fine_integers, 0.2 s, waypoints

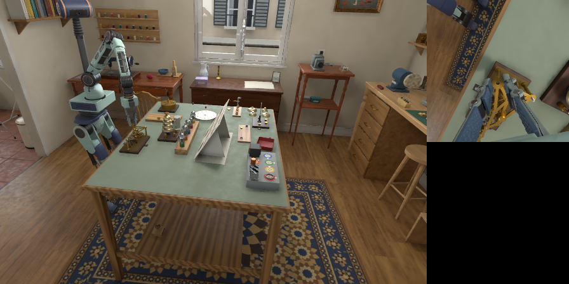R 417 -226 119, 0 -1 -100, 70 71 -1, 23. Base. Camera 1183 -1716 890, -12 86 -50, 99 15 2
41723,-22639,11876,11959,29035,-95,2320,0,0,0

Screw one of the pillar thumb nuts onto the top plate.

41711,-22740,11914,11783,29137,-177,3239,-6,-11,1
